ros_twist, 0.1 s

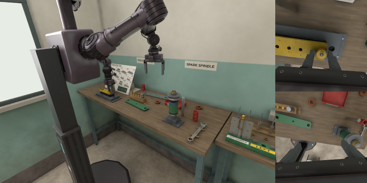R 436 -274 318, 0 0 -100, 26 -97 0, 110. L 395 233 81, 1 0 -100, 6 -100 0, 35. Base. Camera -292 -857 561, 64 67 -37, 70 -71 -8

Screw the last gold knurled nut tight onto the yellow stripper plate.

right_twist: {linear: {x: 0.000, y: 0.000, z: 0.000}, angular: {x: 0.00, y: 0.00, z: 0.00}}
right_gripper: {position: 0.110}
left_twist: {linear: {x: 0.000, y: -0.001, z: -0.004}, angular: {x: -0.05, y: -0.01, z: 2.09}}
left_gripper: {position: 0.035}
cmd_vel: {linear: {x: 0.000, y: 0.000}, angular: {z: 0.00}}
